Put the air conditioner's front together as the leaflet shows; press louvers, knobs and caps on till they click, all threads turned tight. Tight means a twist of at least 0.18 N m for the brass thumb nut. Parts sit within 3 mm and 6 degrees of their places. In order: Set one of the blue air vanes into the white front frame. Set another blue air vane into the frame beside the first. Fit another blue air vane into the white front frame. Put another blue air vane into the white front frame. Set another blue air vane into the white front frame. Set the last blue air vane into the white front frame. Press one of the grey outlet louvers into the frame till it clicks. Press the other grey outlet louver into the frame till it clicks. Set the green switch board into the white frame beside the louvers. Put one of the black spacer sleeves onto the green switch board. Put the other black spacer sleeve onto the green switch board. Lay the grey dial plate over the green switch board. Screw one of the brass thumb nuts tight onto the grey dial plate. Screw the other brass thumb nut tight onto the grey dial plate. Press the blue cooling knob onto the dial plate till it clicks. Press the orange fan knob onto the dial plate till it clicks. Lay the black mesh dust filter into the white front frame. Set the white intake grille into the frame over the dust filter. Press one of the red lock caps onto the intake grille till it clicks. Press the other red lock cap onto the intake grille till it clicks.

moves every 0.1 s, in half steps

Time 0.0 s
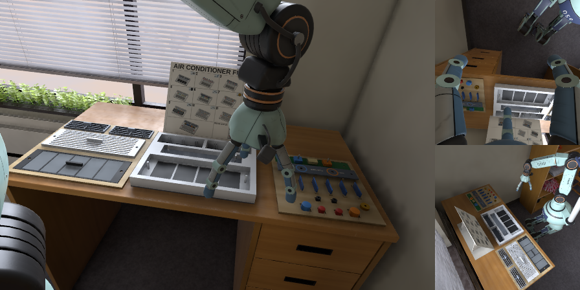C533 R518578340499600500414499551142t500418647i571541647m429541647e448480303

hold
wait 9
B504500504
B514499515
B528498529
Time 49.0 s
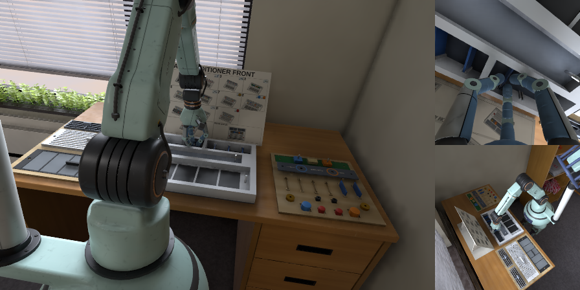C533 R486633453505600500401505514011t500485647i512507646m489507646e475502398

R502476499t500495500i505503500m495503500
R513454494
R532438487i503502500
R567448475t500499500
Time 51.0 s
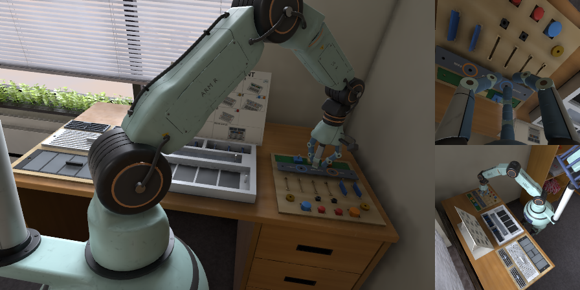C533 R592620413500600500401500512022t500481647i516509646m484510646e524513380

R605510460
R582524470
R556536479
R529534489
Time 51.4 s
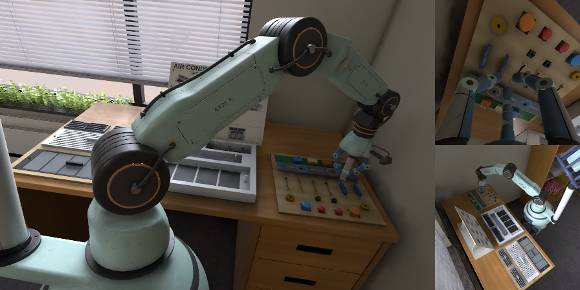C533 R611625406499600500401499511022t500481647i516509646m484510646e537526377

R510526496
R503514501
R501504502
hold
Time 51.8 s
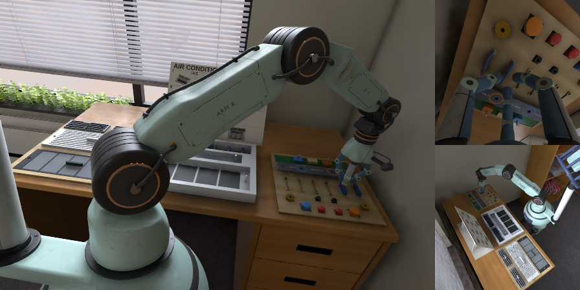C533 R612628405500600500401500511022t500481647i516509646m484510646e538529377

R498500501
hold
hold
R500508500
R500518500
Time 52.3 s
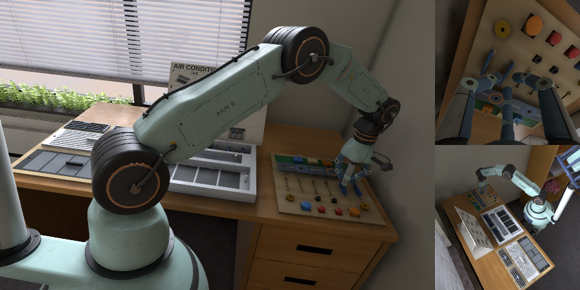C533 R612629405500600500401500511022t500481647i516509646m484510646e538529377

R500528500501500502500
R501534502
R501528502
R499516503501498502500
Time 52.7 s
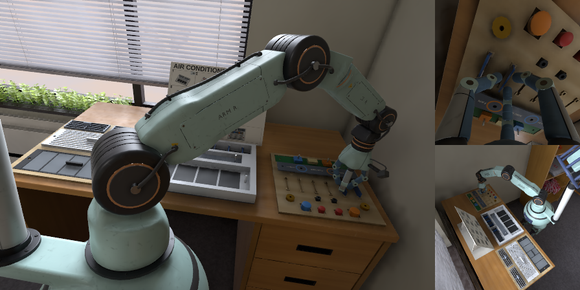C533 R612635406499600500401499511022t500481647i516509646m484510646e540532378

R500508500
R500504500500500500500
R500500500
Rt500506500i497498501m504498501
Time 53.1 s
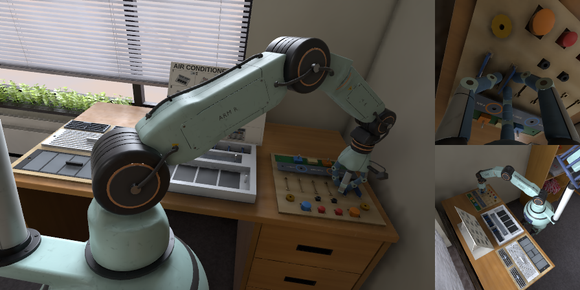C533 R612636406499600501401499510022t500481647i516509646m484510646e540533378

hold
Rt500506500i496498500m504498500
Rt500506500i495497500m505497500
Rt500506500i495497500m505497500
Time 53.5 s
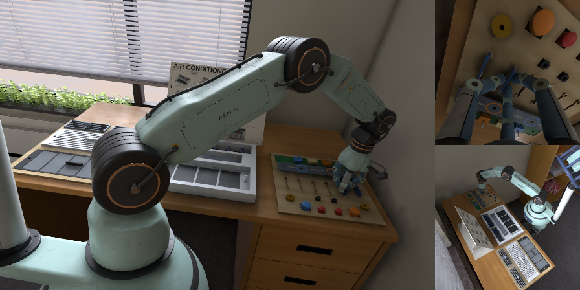C533 R612636406499600501401499510011t500488647i513507647m488507647e540533378

Rt500506500i495497500m505497500
Rt500500499i499500499m506496499
Rm506496499
Rt500506497i495496497m505496497
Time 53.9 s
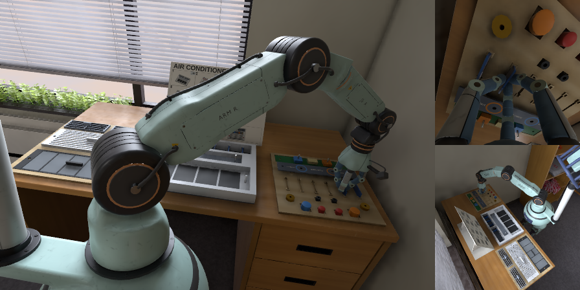C533 R612636406499600501401499510006t500488648i510507647m492505648e540533378

Rt500511496i490494496m507495495
Rt500513495i489493495m508494494
Rm508493494
Ri493493495m508492494
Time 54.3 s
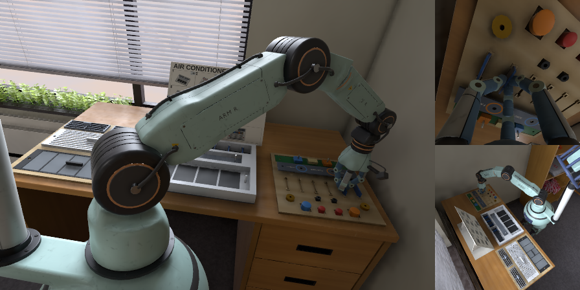C533 R612636406499600501401499510002t500490647i507506646m494506647e540533378

hold
hold
R500488500
R498470501
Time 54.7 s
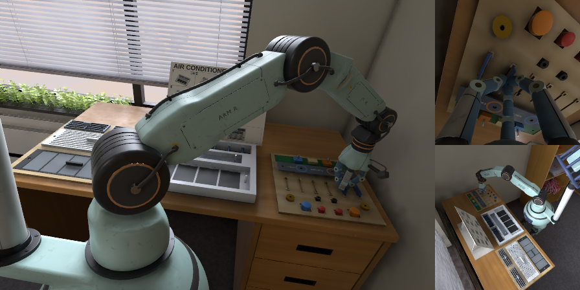C533 R612634406499600501401499510001t500490648i507506646m494505647e540533378

R490446504
R476430508
R440434521498498501500i493492495m507491494
R405452533498494501500
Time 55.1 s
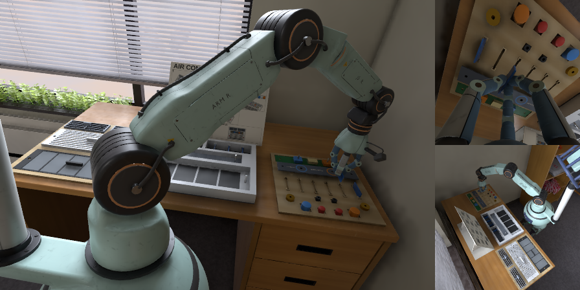C533 R603621409499600500400499509001t500490648i506505646m494505647e533522378

R386474541500492500500
R378492543501492502500
R378500543499492503500
R379500545499494503500i494492495m506491495
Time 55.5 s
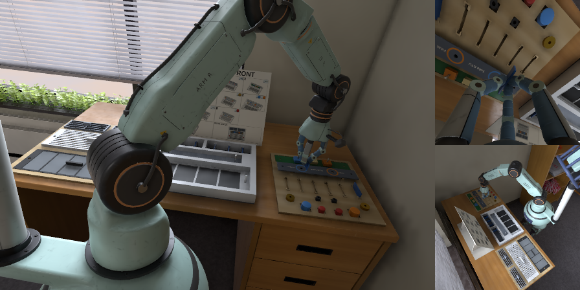C533 R577619418499600500400499503001t500490648i507505646m494505647e517508382

R379500545499494503500
R378500543499492503500
R378500543501492502500
R378500543501492502500
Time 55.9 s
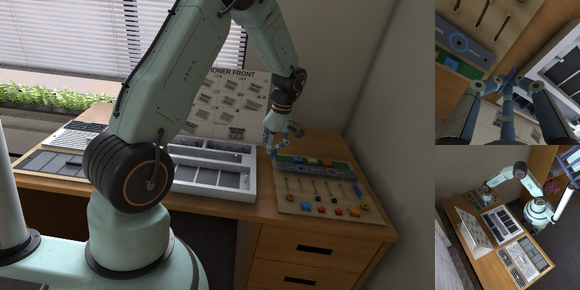C533 R550619428498600500400498498001t500490648i506505646m493505647e502500384

R380500542499494503500
R379500545499494503500
R379500545501492502500
R379500545501492502500
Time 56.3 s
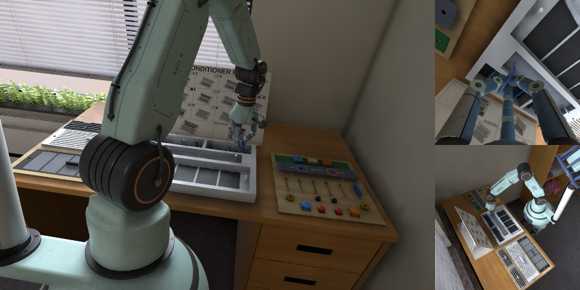C533 R523619437498600500400498492001t500490648i506505646m493505647e490496385

R378500543499494503500i495491495m505492495
R381500544499494503500
R378500543501492502500
R378500543501492502500
